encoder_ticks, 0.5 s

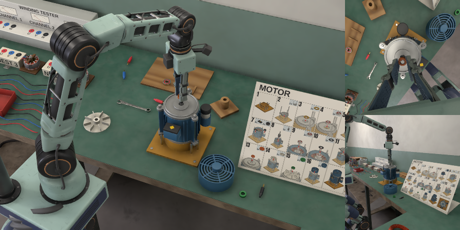R joints 44 13 26 100 -6 69 21, 444 -167 237, 0 0 -100, -60 -80 0, 21. Torso joints 295. Camera -557 -752 1358, 58 36 -73, 51 -86 -2
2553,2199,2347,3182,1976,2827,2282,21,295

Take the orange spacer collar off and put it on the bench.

2440,2285,2362,3055,1935,2881,2406,12,295
